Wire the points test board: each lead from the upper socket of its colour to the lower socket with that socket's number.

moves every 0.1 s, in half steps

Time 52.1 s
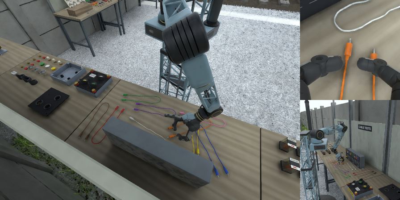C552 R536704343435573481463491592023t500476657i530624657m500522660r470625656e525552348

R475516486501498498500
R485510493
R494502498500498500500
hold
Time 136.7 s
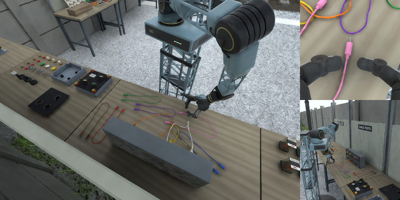C552 R559704386433574504495490599023t500476658i530625657m500522660r470624657e567548354

R470518497
R478520499
R486520499
R493518500
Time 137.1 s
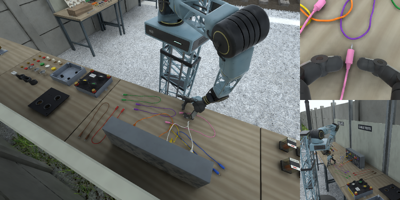C552 R555708386433574503494491599023t500476658i530625657m500522660r470624657e566551353

R500514500t500503500m500498500
R502510501t500507500m500495500
R500508500t500506500
Rm500495500
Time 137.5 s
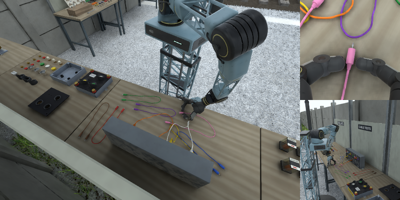C552 R555710386433574503494491599015t500480658i530625657m500519660r470625656e566553353

Rt500503500m500495500
Rm500495500
Rt500503500m500495500
Rt500503500m500499500
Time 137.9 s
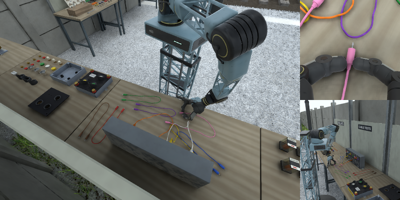C552 R555710386433574503494491599008t500483658i530625657m500514661r470625656e566553353

Rt500502498i500499501m500495497r500498502
Rt500507495i500495504m500485491r500493506
R499500502t500512491i500493506m500477484
R502492501t500514491i500493506m500475483r500493506
